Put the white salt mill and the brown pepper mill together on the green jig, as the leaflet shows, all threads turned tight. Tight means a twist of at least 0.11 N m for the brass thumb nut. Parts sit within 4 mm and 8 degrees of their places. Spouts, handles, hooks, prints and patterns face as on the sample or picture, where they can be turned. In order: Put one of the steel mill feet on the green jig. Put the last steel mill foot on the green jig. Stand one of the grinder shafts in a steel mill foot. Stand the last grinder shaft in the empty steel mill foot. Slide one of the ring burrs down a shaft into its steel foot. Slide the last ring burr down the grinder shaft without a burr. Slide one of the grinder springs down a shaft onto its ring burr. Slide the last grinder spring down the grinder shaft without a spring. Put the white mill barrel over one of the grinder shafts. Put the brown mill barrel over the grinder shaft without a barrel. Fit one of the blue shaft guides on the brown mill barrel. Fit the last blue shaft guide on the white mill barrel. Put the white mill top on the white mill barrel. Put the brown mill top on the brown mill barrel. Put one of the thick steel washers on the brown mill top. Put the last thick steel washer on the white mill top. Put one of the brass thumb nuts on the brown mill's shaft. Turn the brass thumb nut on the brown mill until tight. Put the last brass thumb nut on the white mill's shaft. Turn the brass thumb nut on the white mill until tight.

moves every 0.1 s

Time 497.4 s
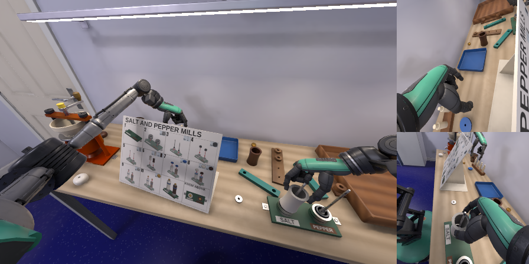C537 R572593298471591469427500568028t515517624i515574625m507545563r490542556l478542551e627535219 L475586370507599484408500462041t515492624i515415626m506457574r490460566l478461559e413557297

R499501500
hold
R500501499
R500501499
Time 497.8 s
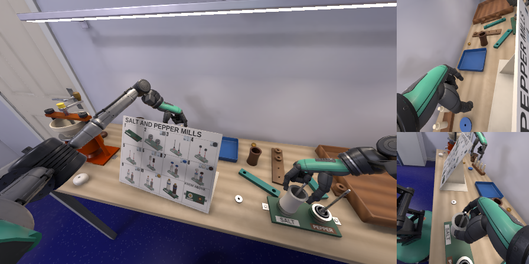C537 R572593298471591469427500568028t515517624i515574625m507545563r490542556l478542551e627535219 L475586370507599484408500462041t515492624i515415626m506457574r490460566l478461559e413557297

R500502499
R500503500
R500505500
R500505500
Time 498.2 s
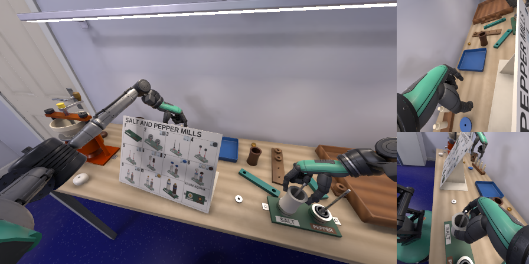C537 R572595298471591469427500568028t515517624i515574625m507545563r490542556l478542551e627535219 L475586370507599484408500462041t515492624i515415626m506457574r490460566l478461559e413557297

R500505499
R500499499
hold
hold
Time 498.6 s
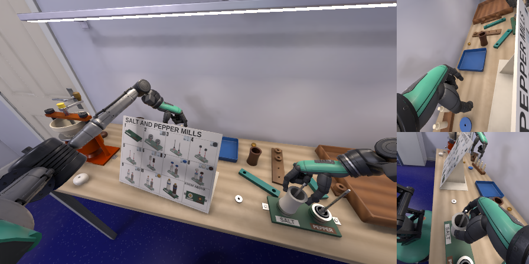C537 R572594298471591469427500568028t515517624i516574625m507545563r490542556l478542551e627535219 L475586370507599484408500462041t515492624i515415626m506457574r490460566l478461559e413558297

hold
hold
hold
hold
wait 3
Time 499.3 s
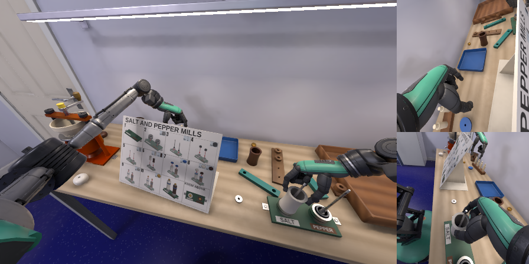C537 R572594298471591469427500568028t515517624i516574625m507545563r490542556l478542551e627535219 L475586370507599484408500462041t515492624i515415626m506457574r490460566l478461559e413557297

hold
hold
hold
hold
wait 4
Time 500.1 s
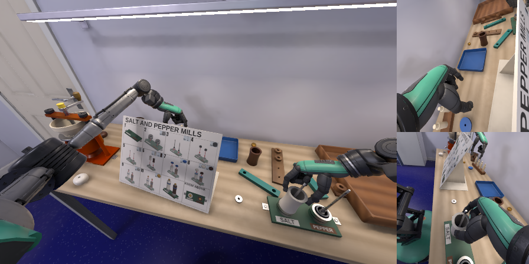C537 R572594298471591469427500568028t515517624i516574625m507545563r490542556l478542551e627535219 L475586370507599484408500462041t515492624i515415626m506457574r490460566l478461559e413557297

hold
hold
hold
Rt502516497r500501500
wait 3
